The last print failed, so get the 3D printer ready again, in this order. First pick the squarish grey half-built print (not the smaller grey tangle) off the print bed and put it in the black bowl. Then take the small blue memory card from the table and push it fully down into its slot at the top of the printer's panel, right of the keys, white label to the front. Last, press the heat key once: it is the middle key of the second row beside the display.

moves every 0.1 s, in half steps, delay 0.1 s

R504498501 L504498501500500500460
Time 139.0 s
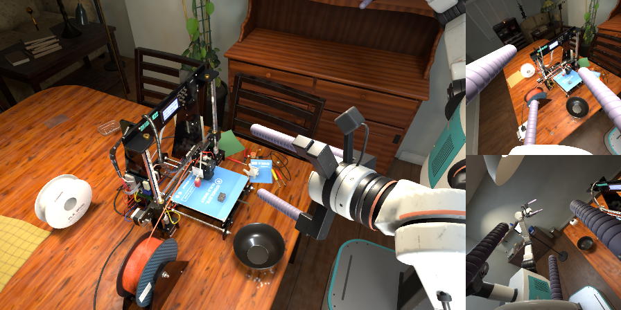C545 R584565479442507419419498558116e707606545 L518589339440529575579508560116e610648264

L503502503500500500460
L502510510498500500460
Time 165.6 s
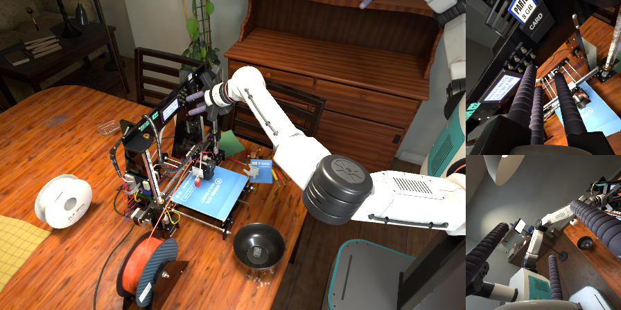C545 R585565480442507419419499558116e708606545 L467652459428557541568541561037e553617343

hold
hold
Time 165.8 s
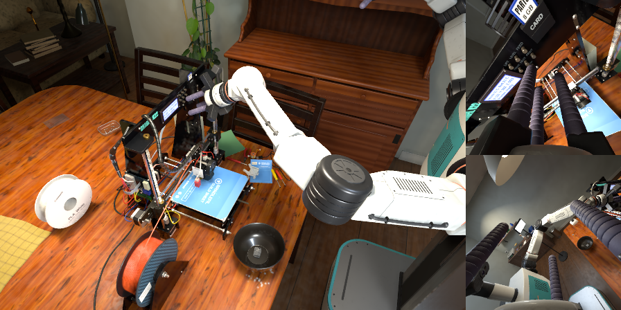C545 R585565480442507419419498558116e708606545 L467652459428556541567541561037e553617343

L496498499
L492496500
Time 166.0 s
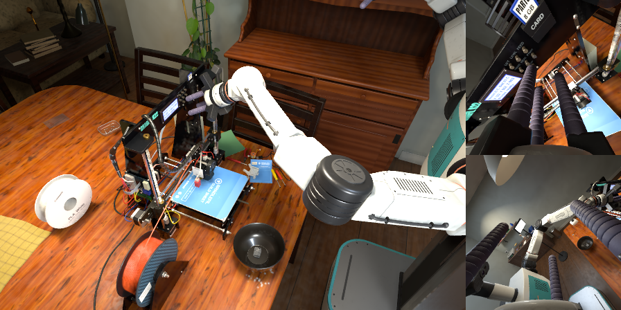C545 R585565479442507419419498558116e708606545 L467652459428556541567541561037e553617343

L492496502500500502500
L494496501
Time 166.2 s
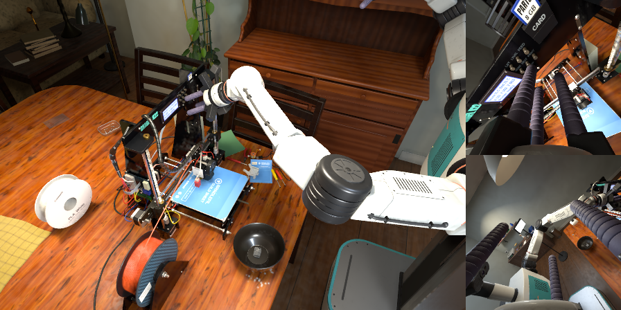C545 R585565479442507419419498558116e708606545 L466651459428556541568541561037e553618343

hold
L498498499
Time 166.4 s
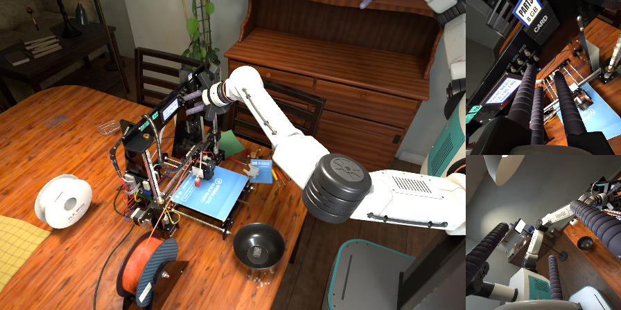C545 R585565479442507419419498558116e708606545 L465651460428556541567542561036e553618344

hold
hold
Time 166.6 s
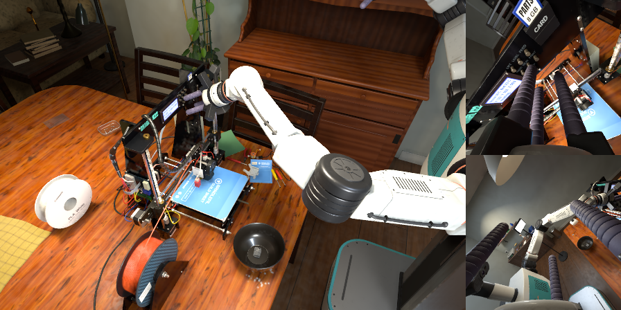C545 R585564479442507419419498558116e708606545 L465651460428556541567542561036e553618344

L505498497
L515498492
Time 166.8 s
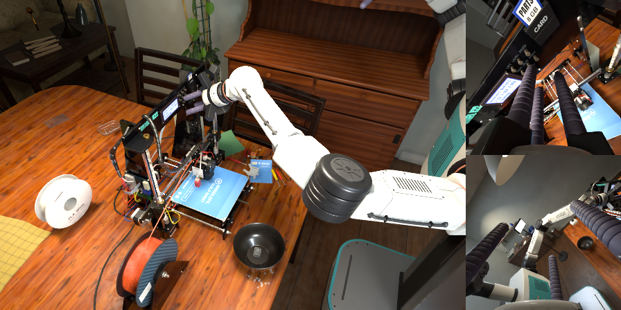C545 R585564479442507419419498558116e707606545 L465651460428556541567542561036e553618344

L531496484
L546488477500502500540
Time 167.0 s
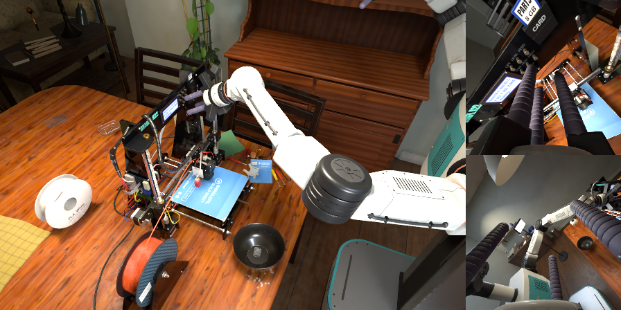C545 R585565480442507419419499558116e707606545 L466652459428556541567542561037e553617343

L557470474502508500540
L561450473502514501540
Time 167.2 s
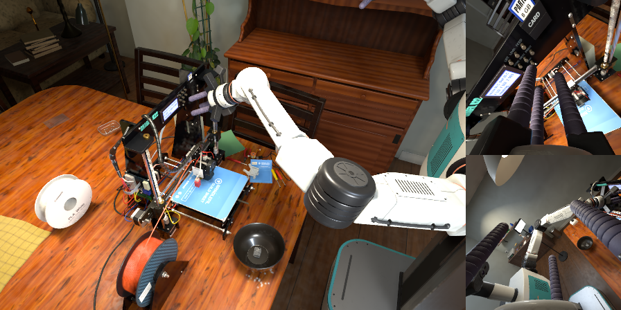C545 R584565480442507419419499558116e708606545 L471651457428556542567542561039e554616339

L553432481503518503540
L543420490503520503539
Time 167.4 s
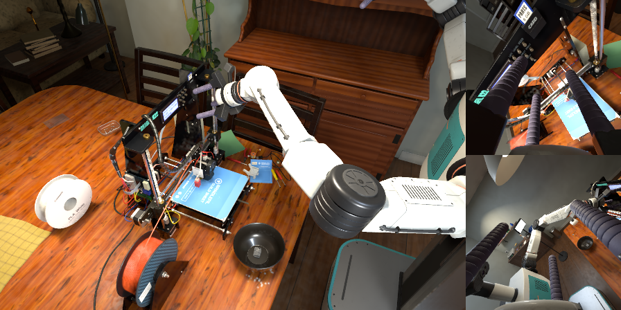C545 R585564479442507419419498558116e708606545 L478646455430555546570542558077e555615332

L535424493503520503500e509494471
L529434493503518503500
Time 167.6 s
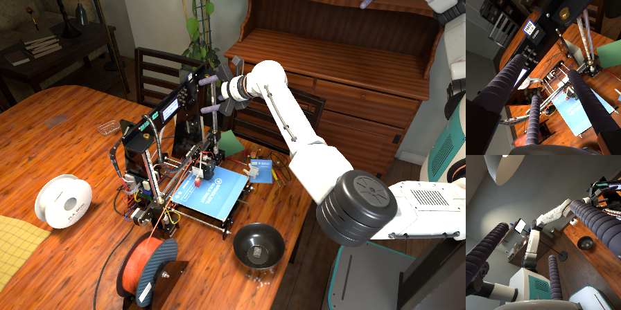C545 R585564479442507419419498558116e708606545 L483637453432553551573542553093e557612328

L523450494502514501500
L519458493502512501500
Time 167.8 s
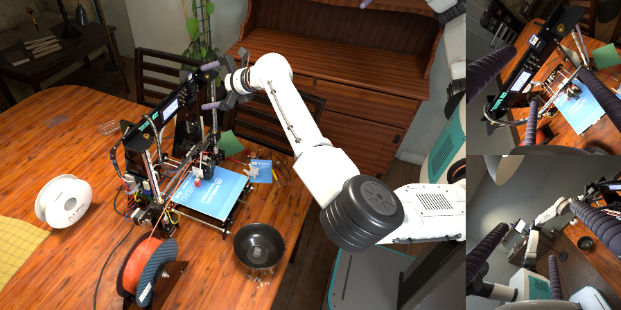C545 R585565479442507419419498558116e707606545 L486630453435551556576543548116e558612325

L514472497500508502500
L510482498500504502500
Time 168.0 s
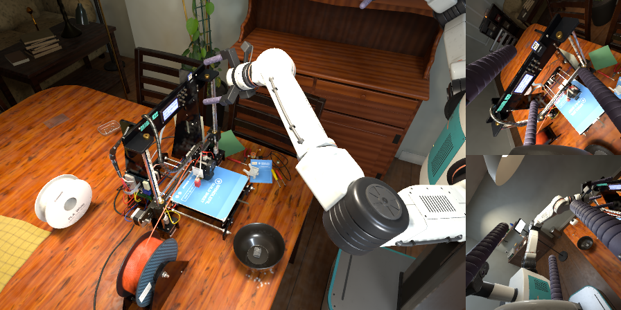C545 R585565479442507419419498558116e707606545 L488625452438551560578543545116e559611323

hold
L501496498
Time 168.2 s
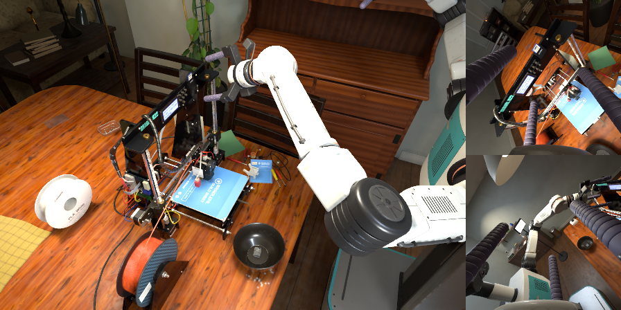C545 R585565479442507419419498558116e707606545 L489624452438550561579544544116e559611322

hold
hold
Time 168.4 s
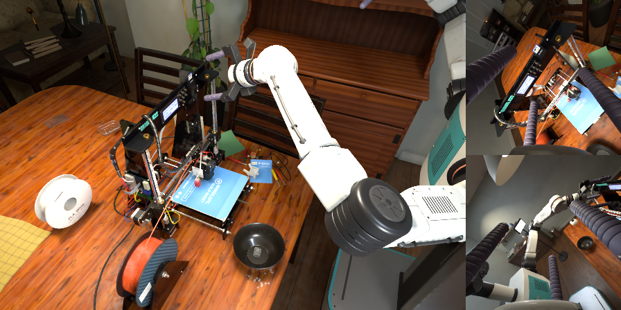C545 R585565479442507419419498558116e707606545 L489623452438550561579544544116e559611322

hold
hold
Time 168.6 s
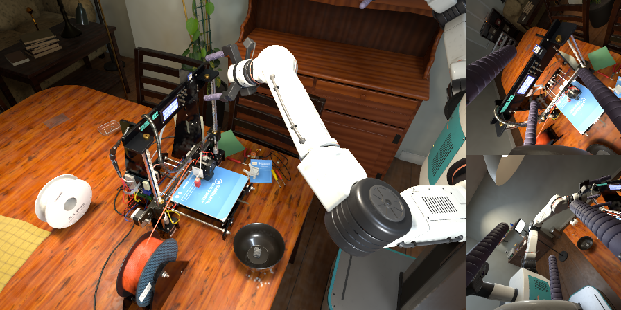C545 R585565479442507419419498558116e707606545 L489623452438550561579544544116e559611322

hold
hold
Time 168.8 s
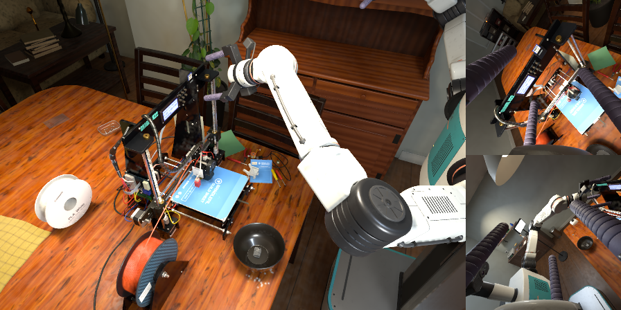C545 R585565479442507419419498558116e708606545 L489623452438550561579544544116e559611322

hold
hold
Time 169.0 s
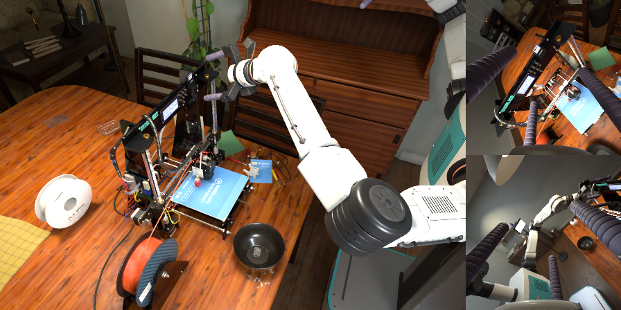C545 R585565479442507419419498558116e708606545 L489623452438550561579544544116e559611322

hold
hold
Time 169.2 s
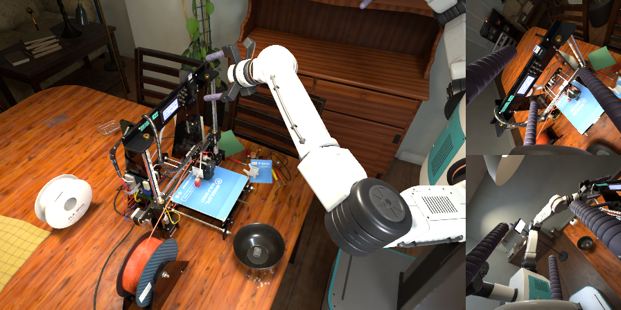C545 R585565479442507419419498558116e708606545 L489623452438550561579544544116e559611322

hold
hold
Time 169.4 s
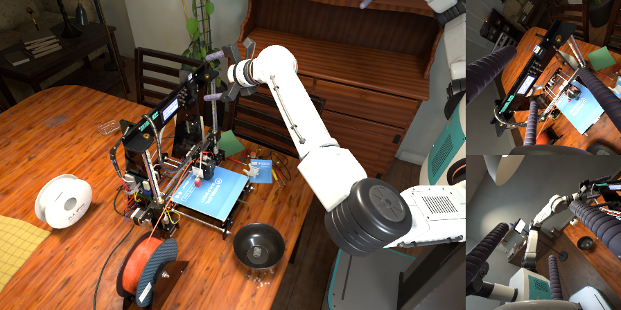C545 R585565479442507419419498558116e708606545 L489623452438550561579544544116e559611322

hold
hold
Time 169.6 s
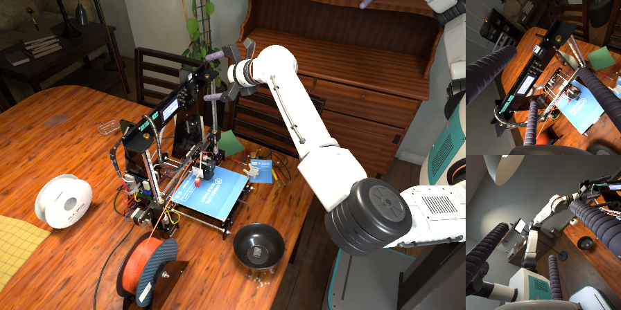C545 R585565479442507419419498558116e708606545 L489623452438550561579544544116e559611322

hold
hold
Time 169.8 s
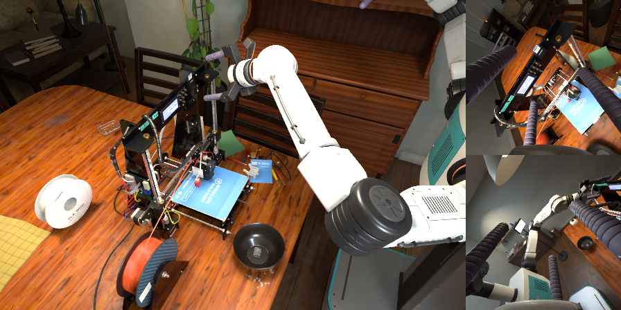C545 R585565479442507419419498558116e708606545 L489623452438550561579544544116e559611322

hold
hold
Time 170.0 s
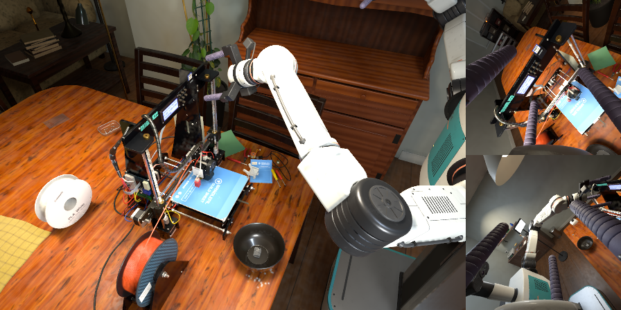C545 R585565479442507419419498558116e708606545 L489623452438550561579544544116e559611322

hold
hold
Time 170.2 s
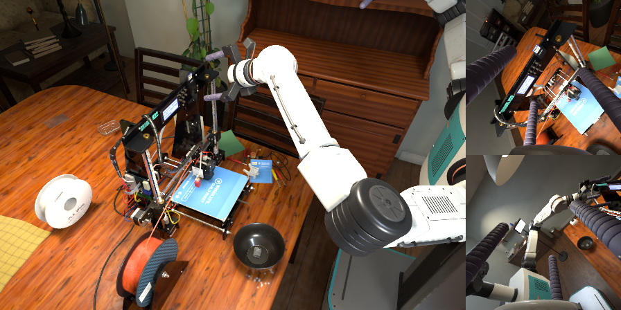C545 R585565479442507419419498558116e708606545 L489623452438550561579544544116e559611322

done
